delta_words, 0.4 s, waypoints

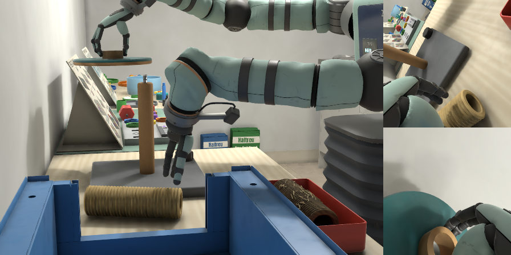R -203 58 1316, 0 100 0, -99 0 -16, 46, tips 12 9 105, 18 67 105, 4 68 105. L -33 261 891, -18 97 -17, 15 -14 -98, 80, tips 13 7 104, 18 -85 105, 3 -86 105. Base. Camera 1152, 0 19 98, 100 1 0

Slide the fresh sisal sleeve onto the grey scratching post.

R right 3 up 2 tipaway 0 close 15t502533492i499479495m500489498 L right 2 up 1 tipaway 0 open 1t500500500i500500500m500500500 B533497500
